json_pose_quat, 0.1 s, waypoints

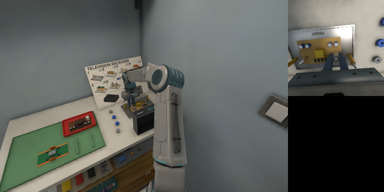R 639 -150 883, 0 0 -100, -4 100 0, 17. Base. Camera -1 108 1484, 69 -39 -61, -49 -87 0
{"arm": {"position": [0.639, -0.150, 0.883], "rotation": [0.002, -0.022, 1.000, -0.002], "gripper": 0.017}, "base": [0.000, 0.000, 0.000]}

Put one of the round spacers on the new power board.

{"arm": {"position": [0.639, -0.150, 0.882], "rotation": [0.002, -0.023, 1.000, -0.001], "gripper": 0.030}, "base": [0.001, 0.000, 0.000]}
